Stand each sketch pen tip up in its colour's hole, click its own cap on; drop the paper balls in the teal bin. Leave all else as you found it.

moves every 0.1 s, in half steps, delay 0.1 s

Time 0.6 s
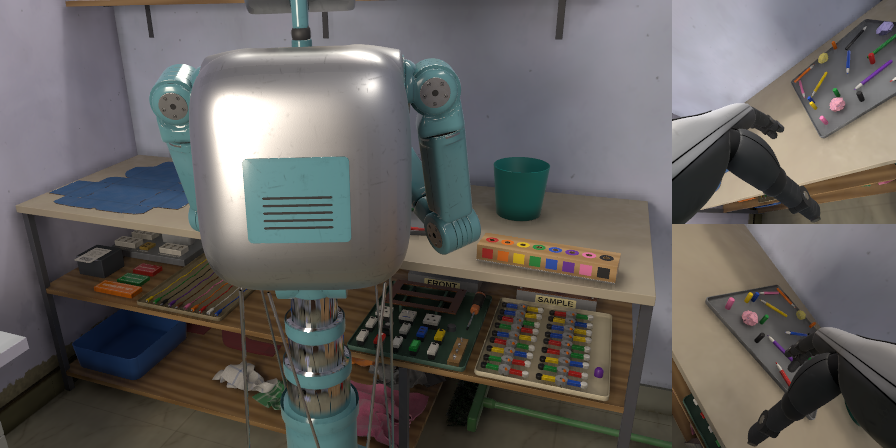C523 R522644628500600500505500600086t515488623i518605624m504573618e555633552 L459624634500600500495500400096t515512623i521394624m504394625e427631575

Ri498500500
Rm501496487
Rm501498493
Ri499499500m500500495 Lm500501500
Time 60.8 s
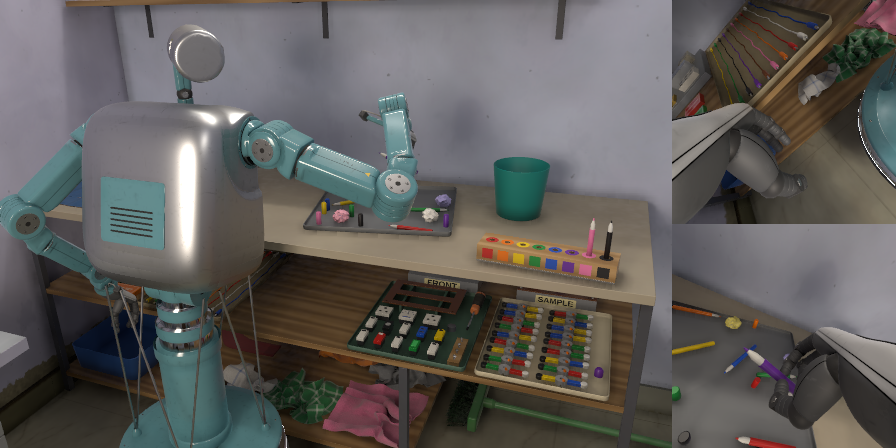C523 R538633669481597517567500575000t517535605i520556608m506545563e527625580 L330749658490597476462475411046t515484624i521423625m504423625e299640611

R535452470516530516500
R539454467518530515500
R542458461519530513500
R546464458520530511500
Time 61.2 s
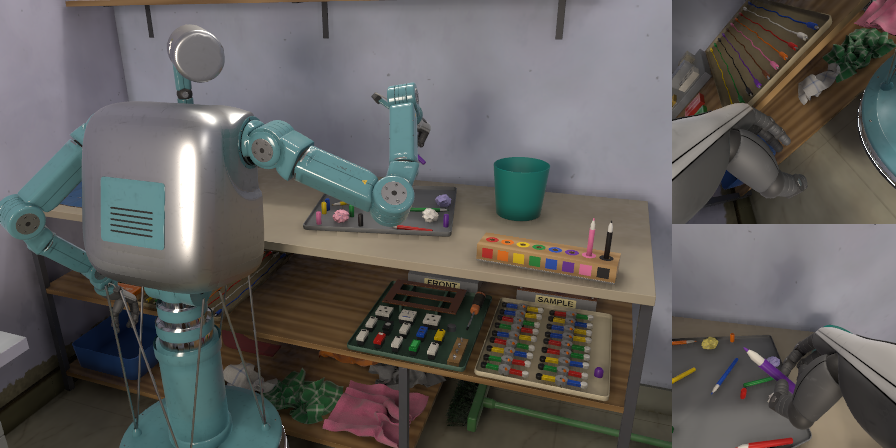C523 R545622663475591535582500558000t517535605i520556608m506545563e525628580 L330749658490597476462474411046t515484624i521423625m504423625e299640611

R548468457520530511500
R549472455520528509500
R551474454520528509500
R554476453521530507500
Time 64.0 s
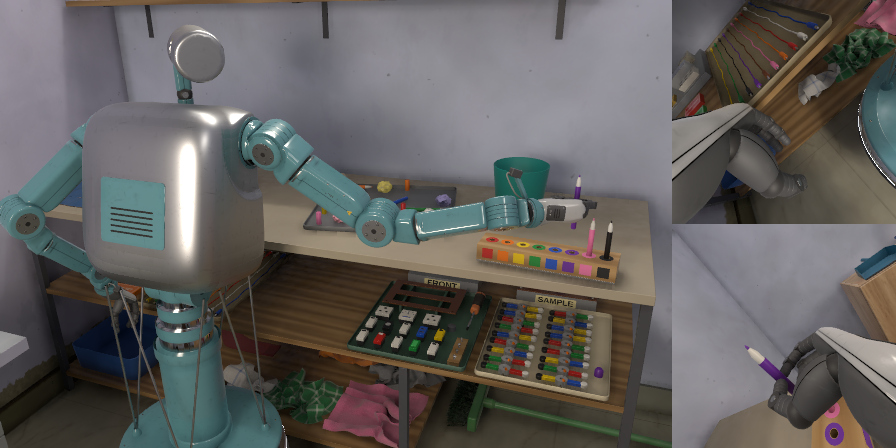C523 R634638589559515579580500440000t518535606i520555608m506545563e518644588 L330749658490597476462474411046t515484624i521423625m504423625e298640611

R500548500501502498500
R500526500
hold
hold
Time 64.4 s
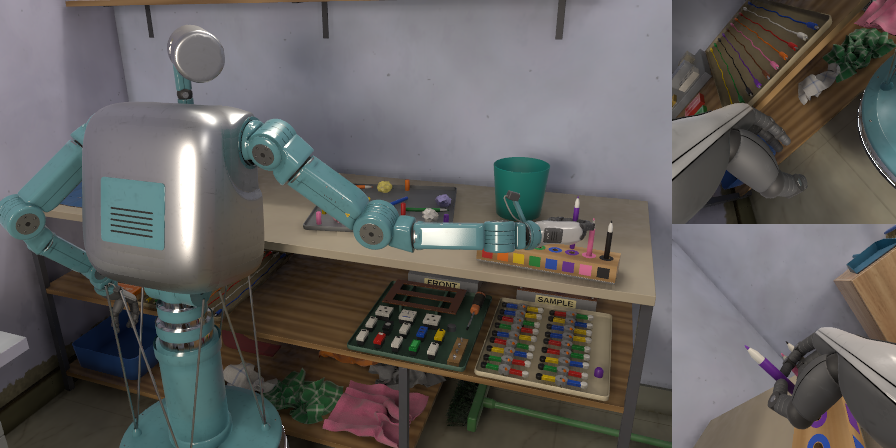C523 R634648588561513578579500438000t518535606i520555608m506545563e517645589 L330749658490597476462474411046t515484624i521423625m504423625e298640611

R500500500
hold
R500506500505500504500
R500510500509500505500
R500510500
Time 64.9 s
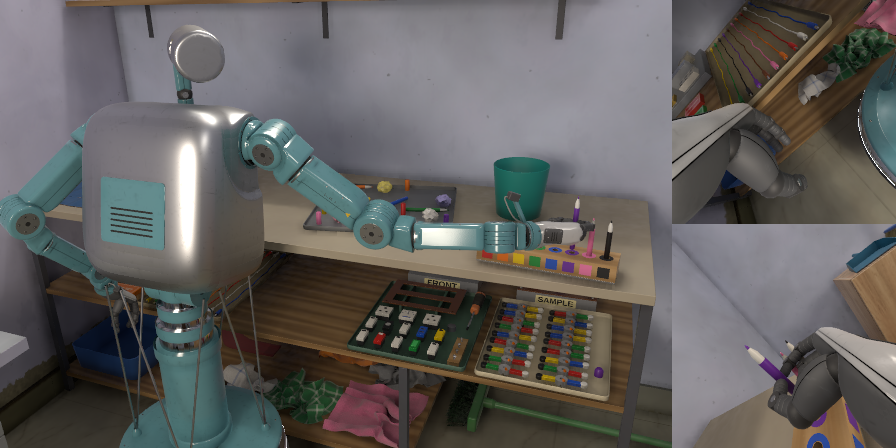C523 R634649588561513578579501438000t518535606i520555608m506545563e517645589 L330749658490597476462474411046t515484624i521423625m504423625e298640611

R500508500
R500506500
R500506500
R500506500
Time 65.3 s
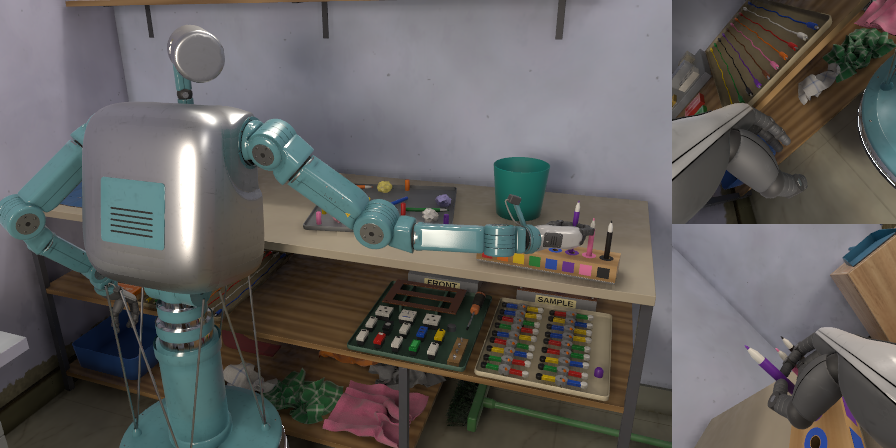C523 R634651588561512578579504438000t518535606i520555608m506545563e517645589 L330749658490597476462474411046t515484624i521423625m504423625e298640611

R500508500
R500508500
R500500500
R502500501
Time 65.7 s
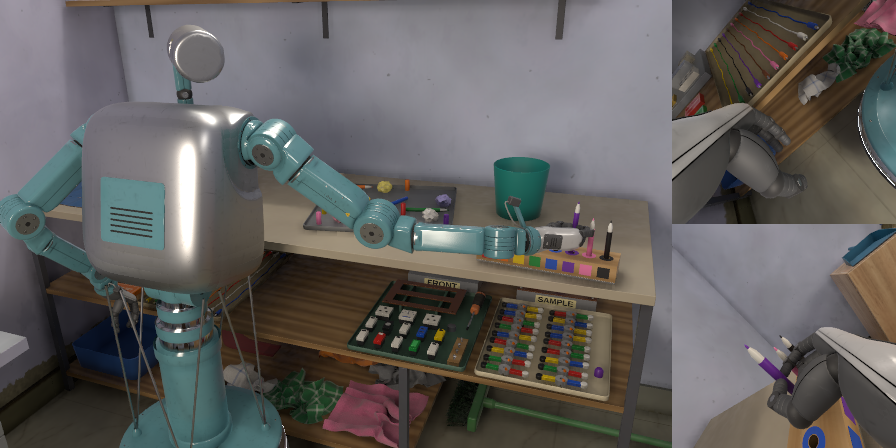C523 R634652588561511578579504438000t519535606i520555608m506545563e518645589 L330749658490597476462475411046t515484624i521423625m504423625e298640611

hold
hold
hold
hold
R500496500
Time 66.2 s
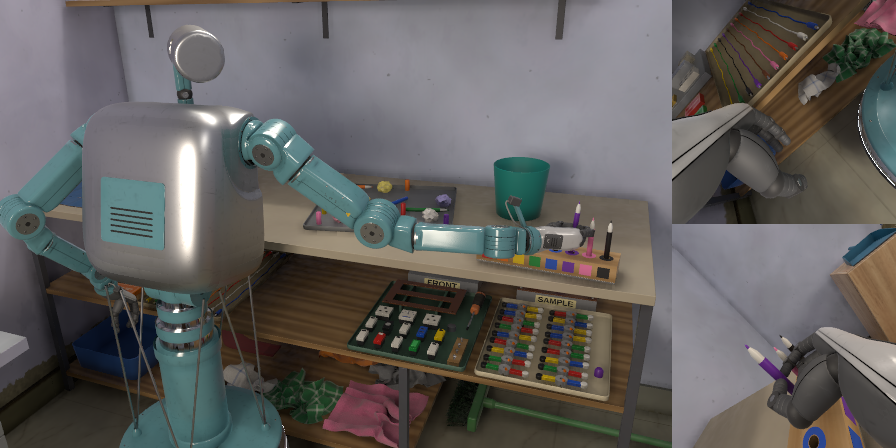C523 R634651588561512578579504438000t519535606i520555608m506545563e518645589 L330749658490597476462475411046t515484624i521423625m504423625e298640611

R500490500502500501500
R500490500
R500492500
hold
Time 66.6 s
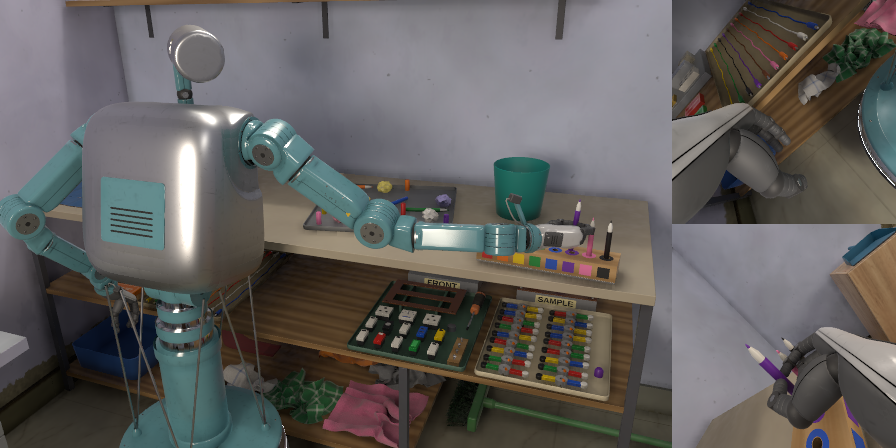C523 R634650588561511579579505438000t519535606i520555608m506545563e518645589 L330749658490597476462474411046t515484624i521423625m504423625e298640611

R500498500
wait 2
R500500500499500497500
R500502500498500493500
R500504500499500489500
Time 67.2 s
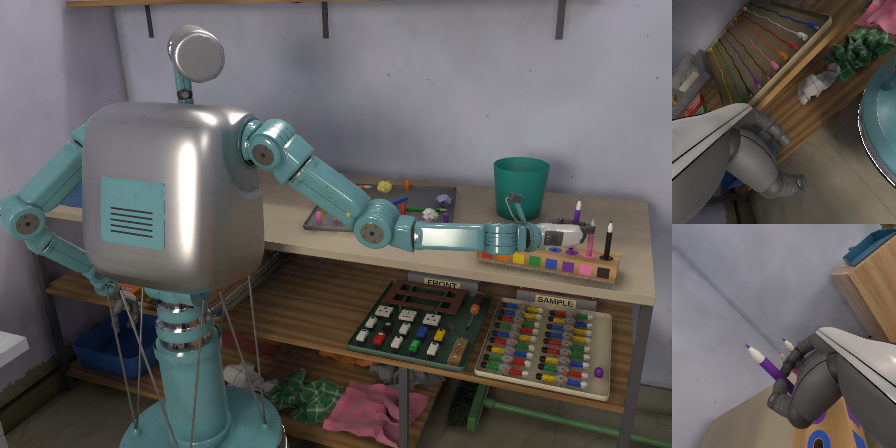C523 R634649588561511579579504438000t519535606i520555608m506545563e518645589 L330749658490597476462474411046t515484624i521423625m504423625e298640611

R498504499499500491500t502512495i502486490
R500504500
R500506500
R500506500
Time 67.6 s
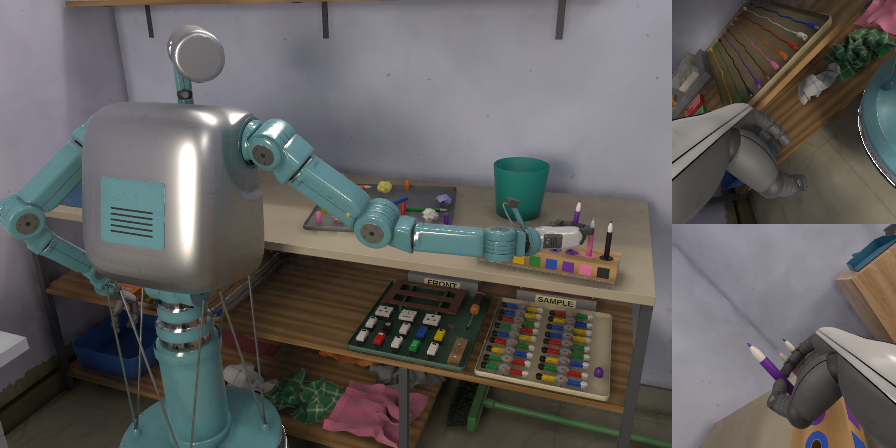C523 R634650588561509578579499438000t520535606i519555608m506545563e518645590 L330749658490597476462474411046t515484624i521423625m504423625e298640611

R500508500
R500508500
R500506500t500513494
R500500500
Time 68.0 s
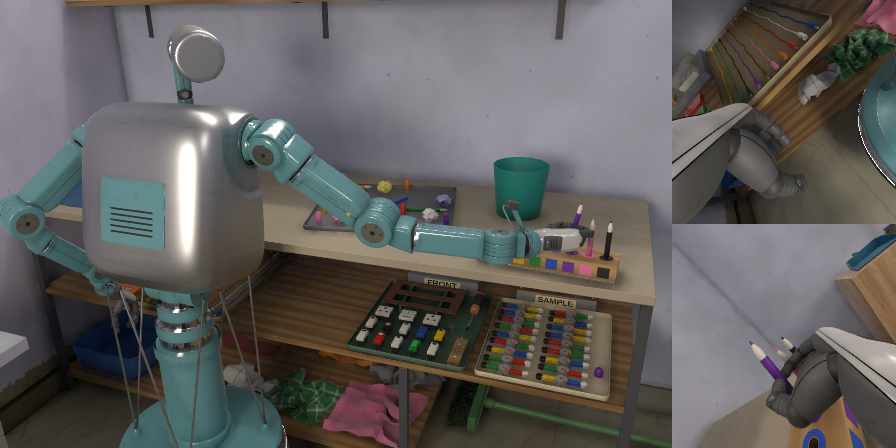C523 R634651588561509578579499438000t520535607i519555608m506545563e518644590 L330749658490597476462475411046t515484624i521423625m504423625e298640611

hold
hold
hold
hold
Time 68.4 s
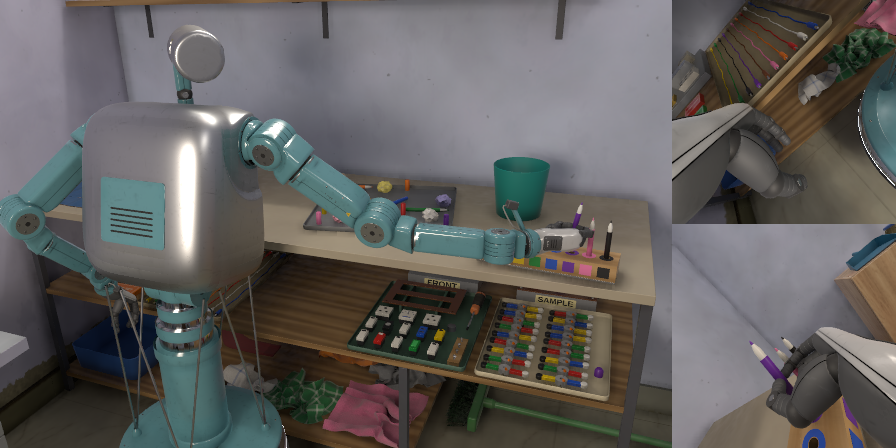C523 R634651588561509578579499438000t520535607i519555608m506545563e518644590 L330749658490597476462474411046t515484624i521423625m504423625e298640611

hold
R500496500
R500492500
R500490500
R500492500
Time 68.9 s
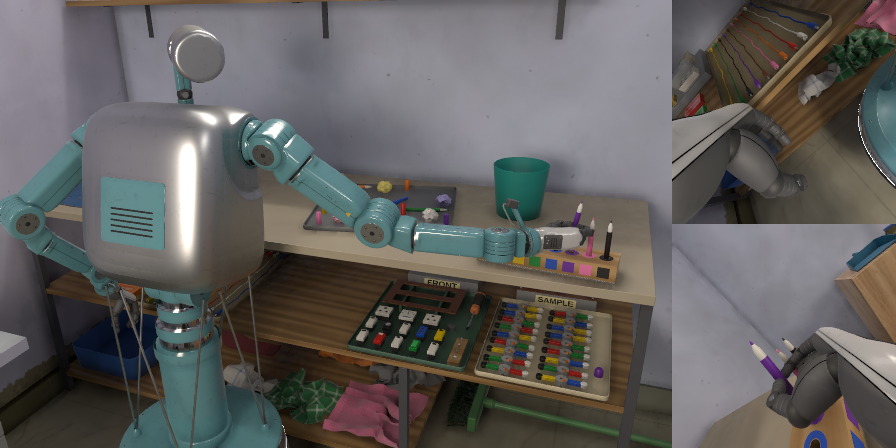C523 R634650588561509578579499438000t520535607i519555608m506545563e518645590 L330749658490597476462474411046t515484624i521423625m504423625e298640611

hold
Rt499513493
hold
hold
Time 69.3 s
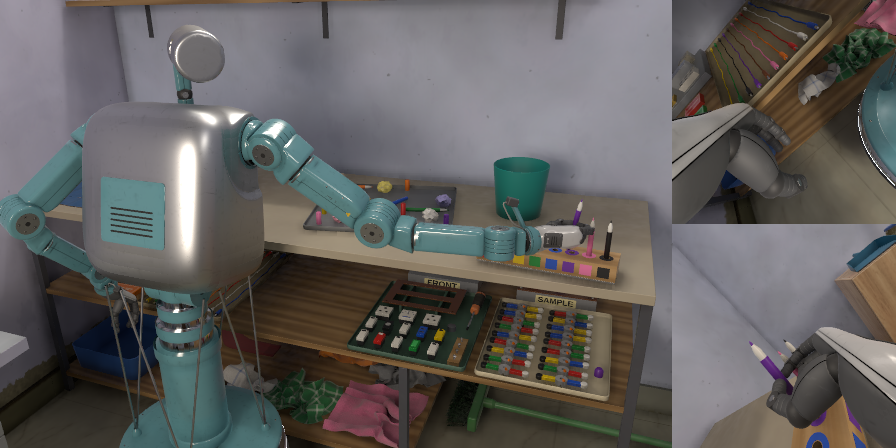C523 R634650588561509578579499438000t519535607i519555608m506545563e518645590 L330749658490597476462474411046t515484624i521423625m504423625e298640611

R502500501496500494500
R504500501489500484500
R502500501487500481500
R500504500
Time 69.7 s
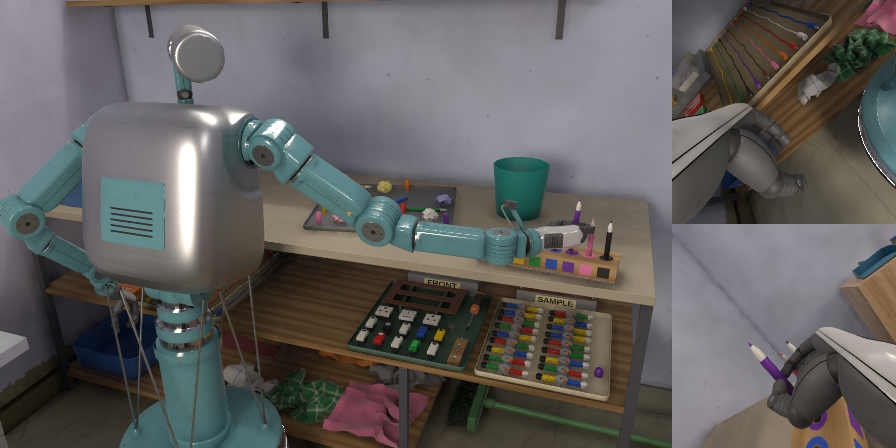C523 R635650589562508578578490439000t519535606i519555608m506545563e519644590 L330749658490597476462474411046t515484624i521423625m504423625e298640611

R500506500
R500508500
R500508500
R500508500
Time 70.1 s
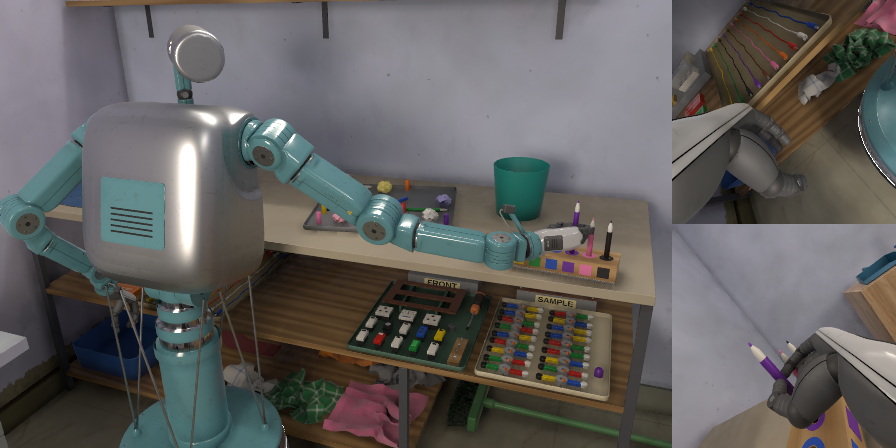C523 R635651588562508578578487439000t519535606i519555608m506545563e519643590 L330749658490597476462474411046t515484624i521423625m504423625e298640611

R500506500
R500506500498500499500
hold
R500502500
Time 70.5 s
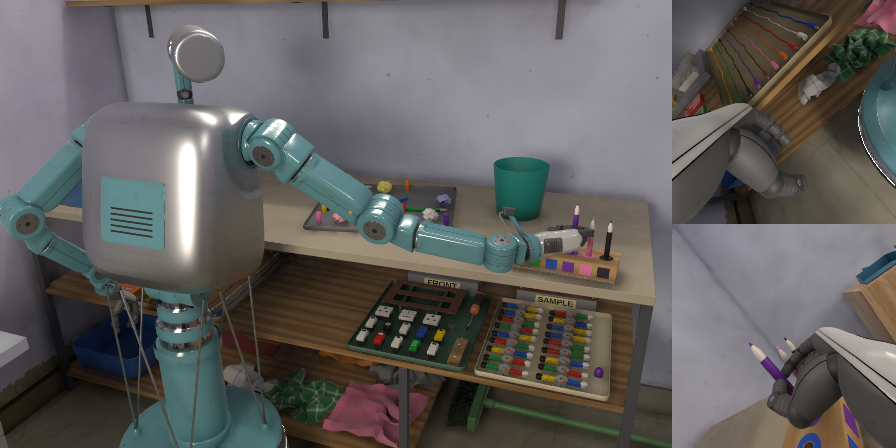C523 R635652589562508578578486439000t519535606i519555608m506545563e520642590 L330749658490597476462474411046t515484624i521423625m504423625e298640611

hold
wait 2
R500508500
R500514500
R500520500
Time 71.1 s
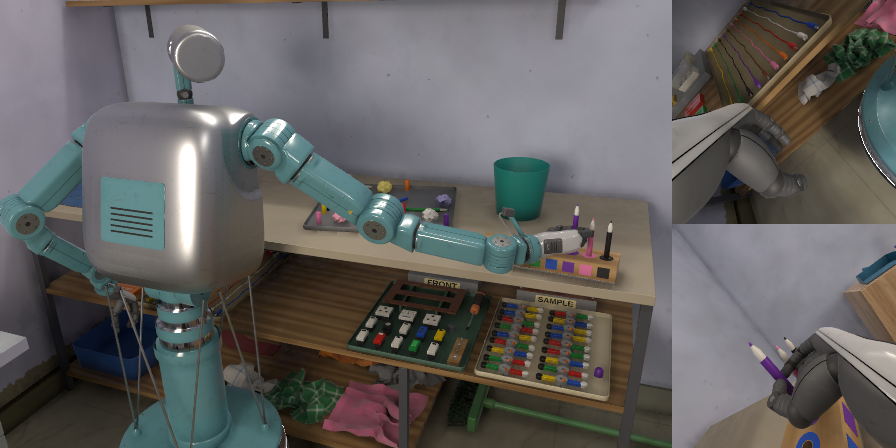C523 R635654589562508578578486439000t519535606i519555608m506545563e520641589 L330749658490597476462474411046t515484624i521423625m504423625e298640611

R500520500t499510495i502490493
R500518500t500503499i501496498
R502512501t500499500i499500500
Rt500499500i498501500
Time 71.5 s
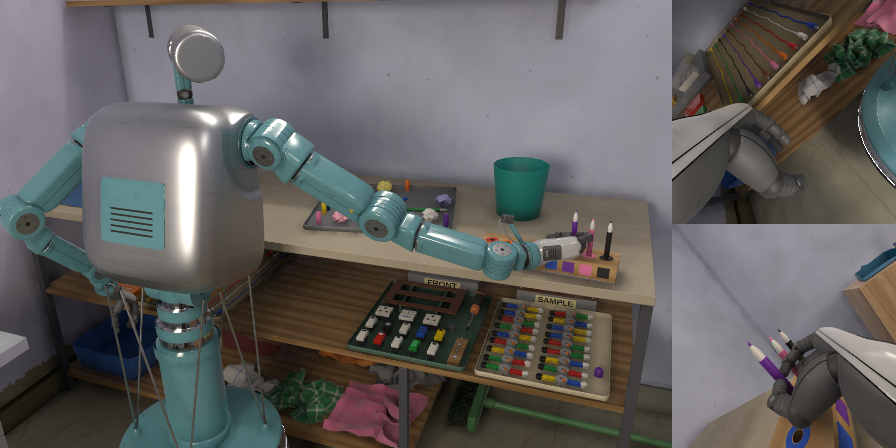C523 R635657589562508578578486439001t519534607i521555608m506545563e521640588 L330749658490597476462474411046t515484624i521423625m504423625e298640611

R500502500t500498500i500502500
Rt500498499i500502499
Rt500496500i499503500
Ri499503500
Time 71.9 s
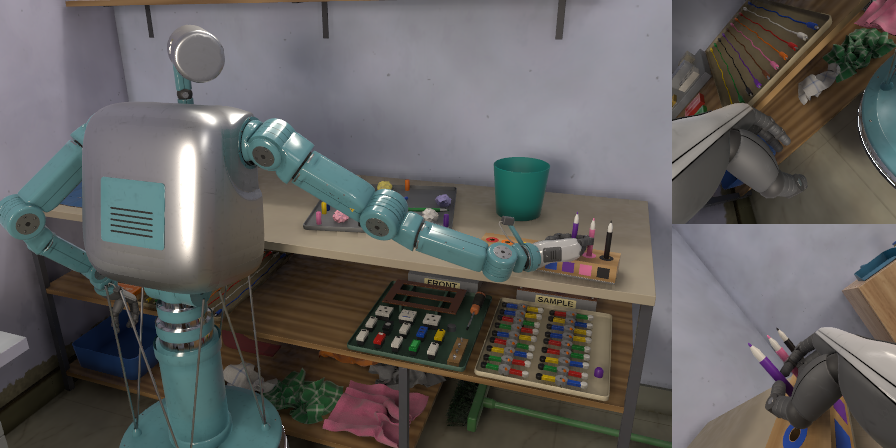C523 R635658589562508578578486439005t519532606i519558608m506545563e522639588 L330749658490597476462474411046t515484624i521423625m504423625e298640611

Rt499500500i499504500m500499504
Rt499502500m500498507
Rm500498508
Rt499502500m500500506
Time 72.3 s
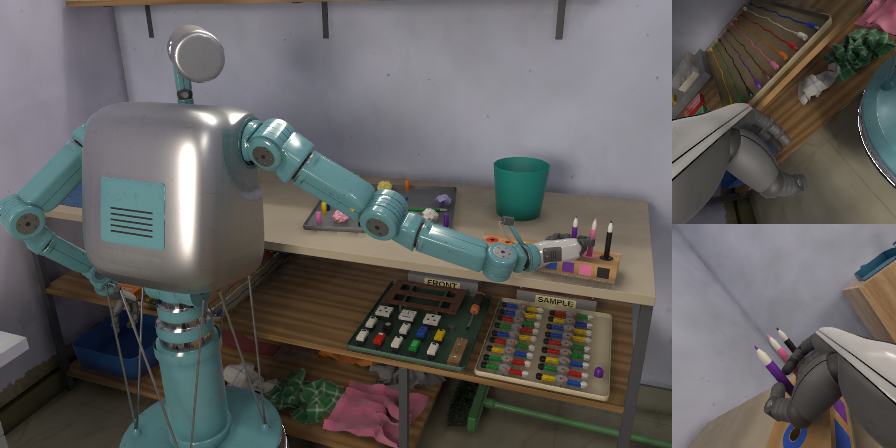C523 R635658589562508578578486439007t519530607i518561608m506543566e522639588 L330749658490597476462474411046t515484624i521423625m504423625e298640611

Rm500501504
R496498494
R488496485t500499500i500501500m500500502
R478490484499498502500t500496500i500503500
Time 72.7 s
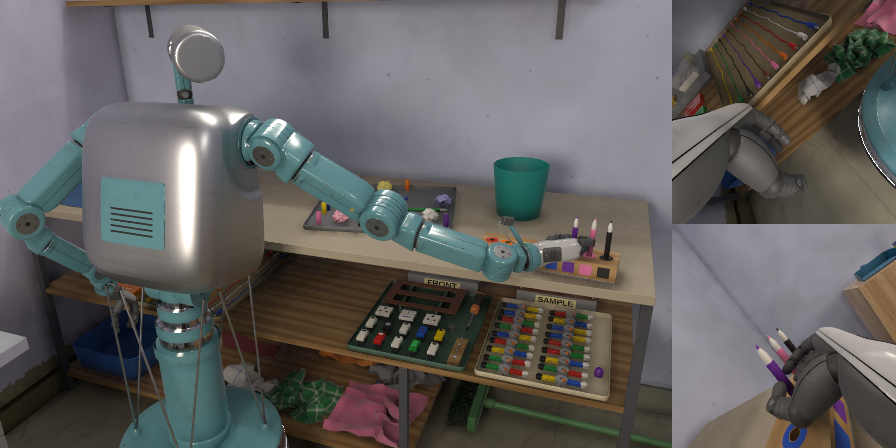C523 R634658588562508578578486439006t518532607i518562608m506543573e521639588 L330749658490597476462474411046t515484624i521423625m504423625e298640611

R468484489497494503500m500500501
R455480502494484504500
R444480517489476507500
R437486530487470508500
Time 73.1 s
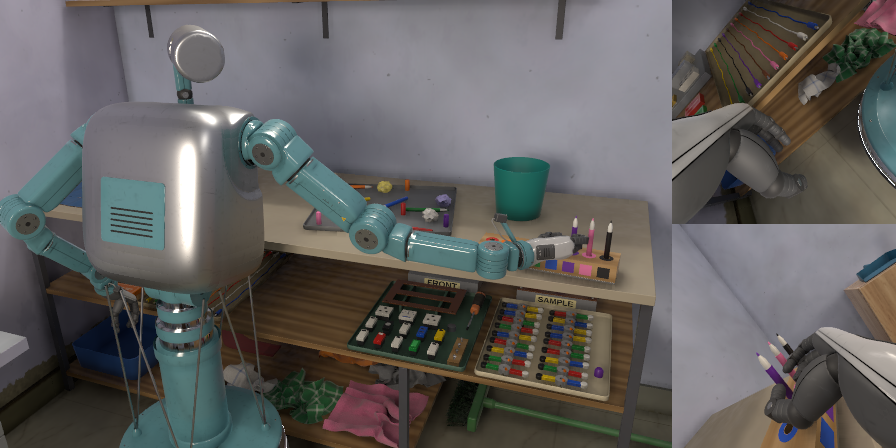C523 R627655586557512581582487444011t518529607i518565608m506543574e514649588 L330749658490597476462474411046t515484624i521423625m504423625e298640611

R439490537486466510500
R443494538484466509500
R444496536485466508500
R446496537484466505500
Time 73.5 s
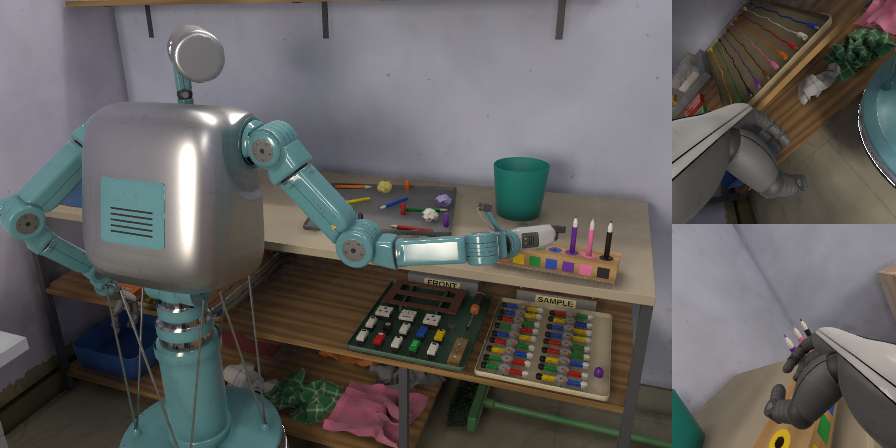C523 R614653594536525590593488466011t518528607i518565608m506543574e506654582 L330749658490597476462474411046t515484624i521423625m504423625e298640611

R449496538484466505500
R451498539484466503500
R453500539482466503500
R456500538482466503500
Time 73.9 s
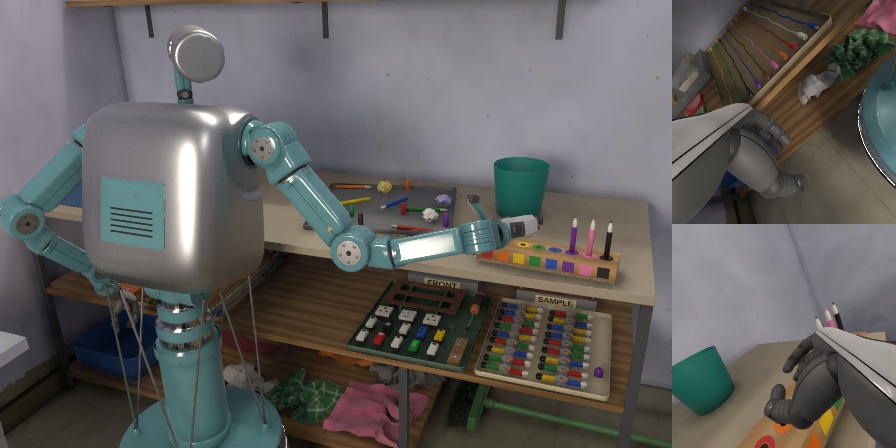C523 R601653602513537592599489491011t518528607i518565608m506543574e504655578 L330749658490597476462474411046t515484624i521423625m504423625e298640611

R456500538483466501500
R458500539482466498500
R459500541482466498500
R459500541482466498500
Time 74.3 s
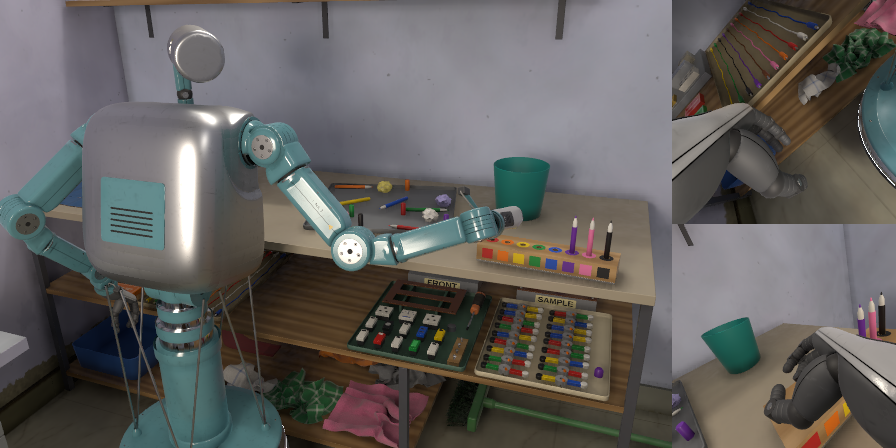C523 R590654612487551585597490520011t518528607i518565608m506543574e505652574 L330749658490597476462474411046t515484624i521423625m504423625e298640611

R459500541484468497500
R461500542485468495500
R461502542484466492500
R462502544484466492500
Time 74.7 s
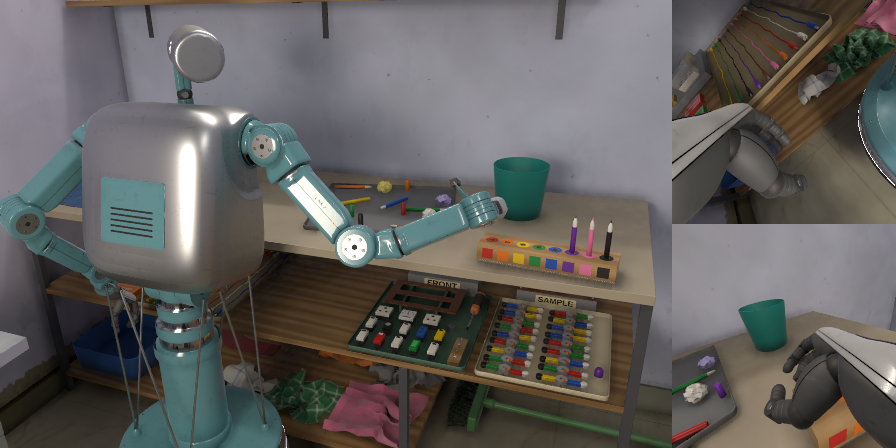C523 R581655619472561574591491542011t518528607i518565608m506543574e506651574 L330749658490597476462474411046t515484624i521423625m504423625e298640611

R462502544484468492500
R462502544486468491500
R464502545487466489500
R465502547487466489500
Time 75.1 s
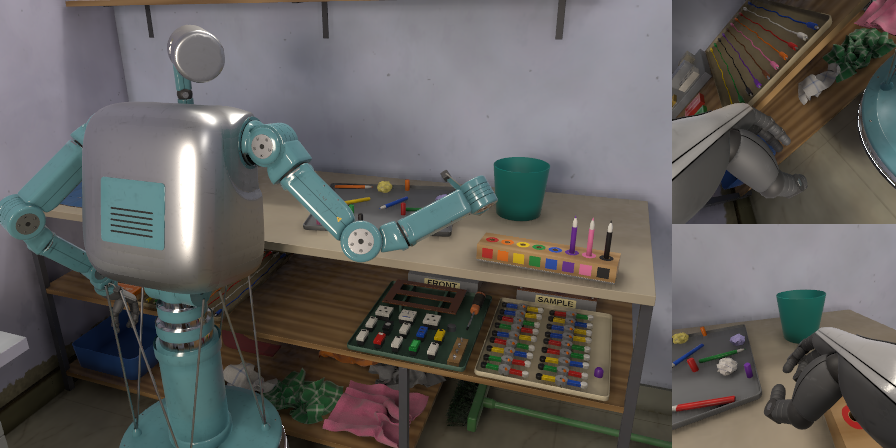C523 R572655628460571557577492563011t518528607i518565608m506543574e508649574 L330749658490597476462474411046t515484624i521423625m504423625e298640611

R465502547487468489500
R465502547487468487500
R466502550490468486500
R468502551490466486500
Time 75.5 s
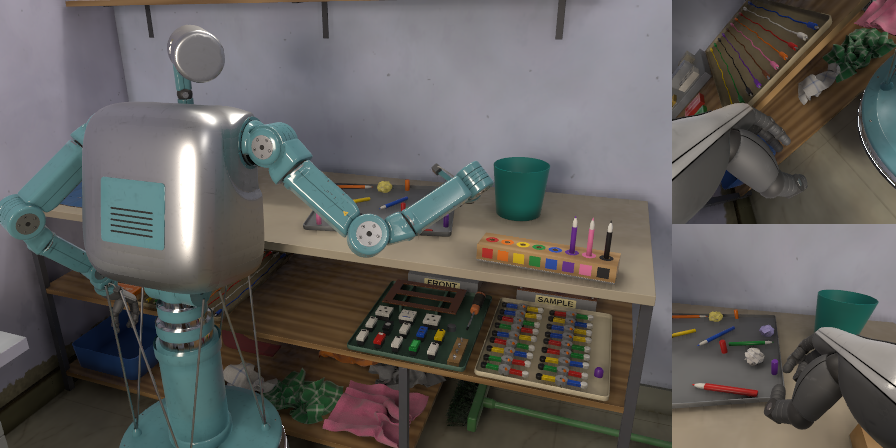C523 R564656638454580539558494581011t518528607i518565608m506543574e512646576 L330749658490597476462474411046t515484624i521423625m504423625e298640611

R468502551491466484500
R470502551492468485500
R470504553494468485500
R471504554495468484500
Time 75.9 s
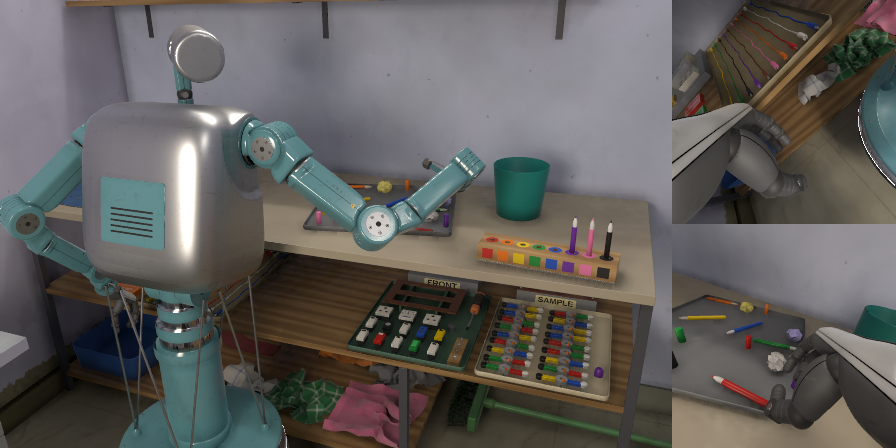C523 R557657650457588519533495594011t518528607i518565608m506543574e517643582 L330749658490597476462474411046t515484624i521423625m504423625e298640611

R473504554495468484500
R473502556497468484500
R473504556497468482500
R475504557499468483500
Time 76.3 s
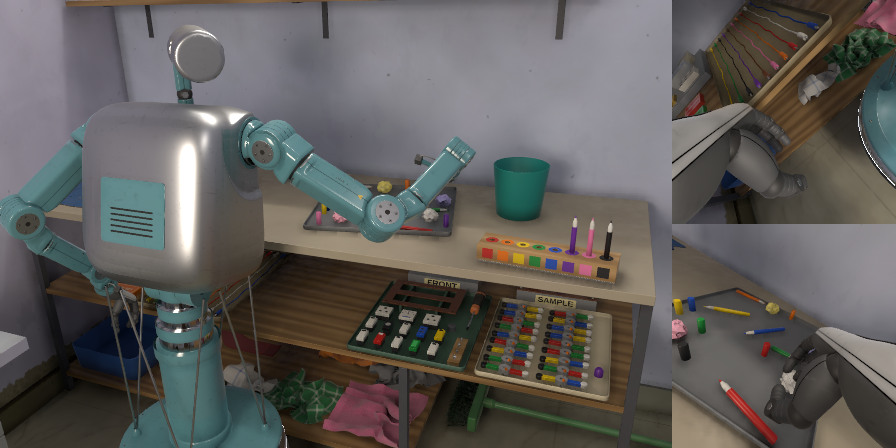C523 R552658660464593507511496599011t518528607i518565608m506543574e520640587 L330749658490597476462474411046t515484624i521423625m504423625e298640611

R475504557499466483500
R477506558501466484500
R476506559502468482500
R475504561504468482500
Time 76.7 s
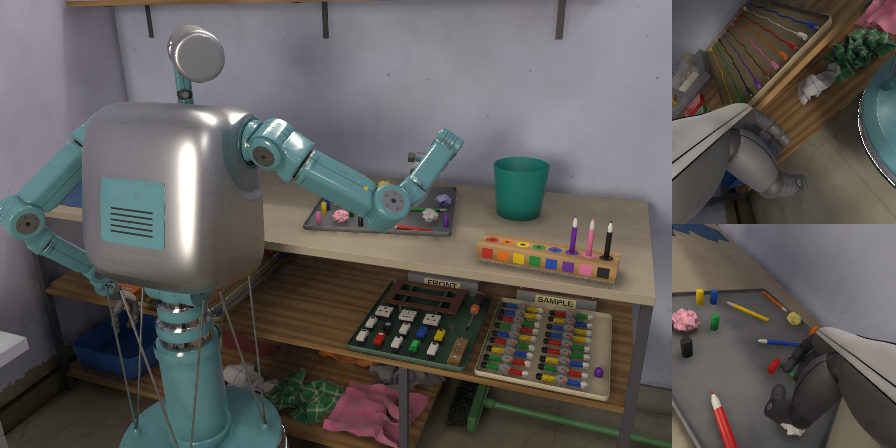C523 R547660672476597499485497599011t518528607i518565608m506543574e523638597 L330749658490597476462474411046t515484624i521423625m504423625e298640611

R477506562506468483500
R479508563506468483500
R478508564506468483500
R480508567507468485500
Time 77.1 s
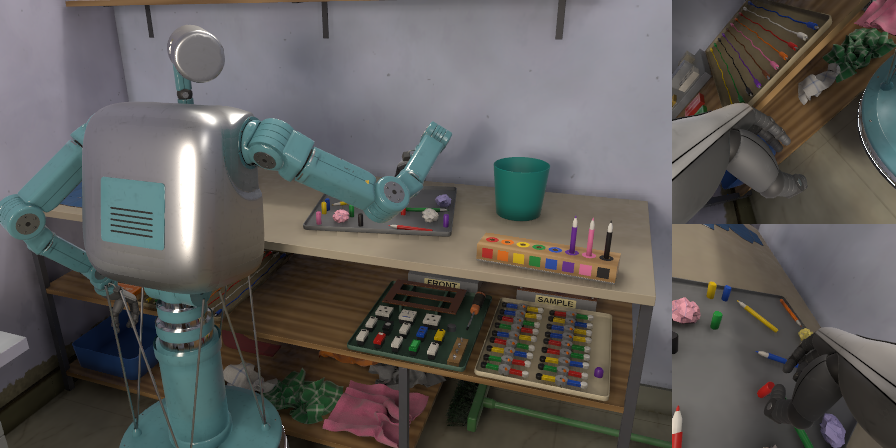C523 R543661685489599497461498592011t518528607i518565608m506543574e524637610 L330749658490597476462474411046t515484624i521423625m504423625e298640611

R480510567507468485500
R482512561507470485500
R484516554508474488500
R489522540507482492500
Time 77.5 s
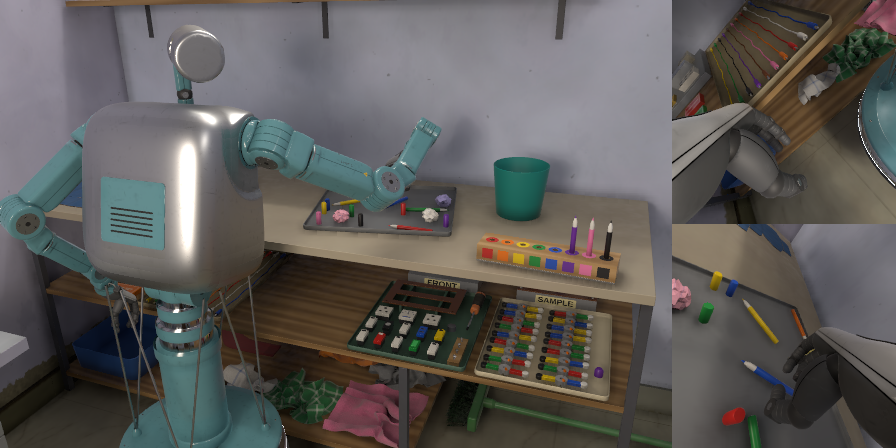C523 R539663699501600501440500580011t518528607i518565608m506543574e522635623 L330749658490597476462474411046t515484624i521423625m504423625e298640611

R494528525504488493500
R496522511503494497500
R499510504503498499500
hold
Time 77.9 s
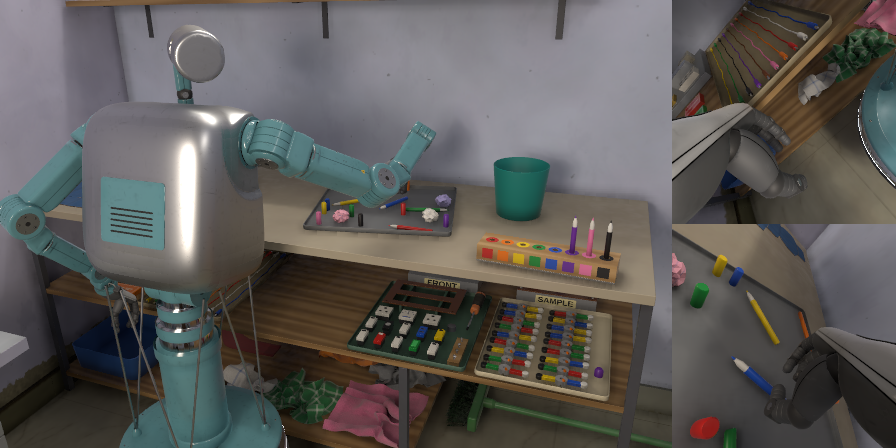C523 R537668706505600504433500574011t518528607i518565608m506543574e519635629 L330749658490597476462474411046t515484624i521423625m504423625e298640611

hold
R498514499
R496530499500498500500
R498536499
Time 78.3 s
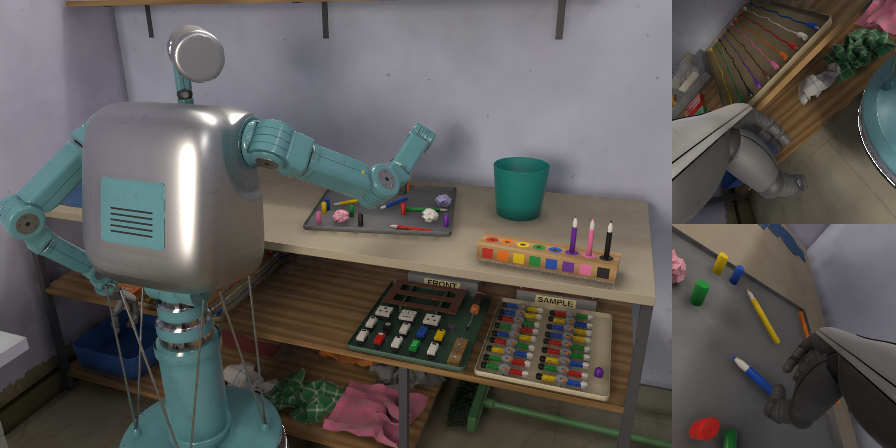C523 R537670706506600505432500574011t518528607i518565608m506543574e519636628 L330749658490597476462475411046t515484624i521423625m504423625e298640611

R501534498
R501524498
R500516500
R500510500
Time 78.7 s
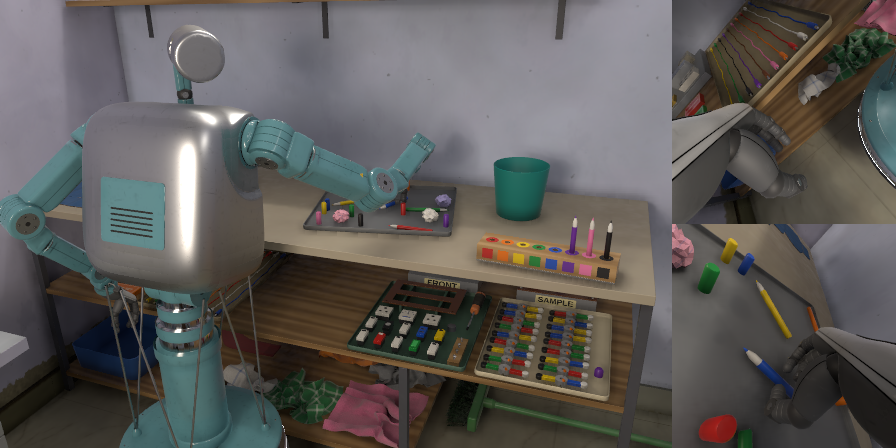C523 R537676706505600505432500573011t518528607i518565608m506543574e518638628 L330749658490597476462474411046t515484624i521423625m504423625e298640611

R500508500
hold
hold
Rt500503500i500497500
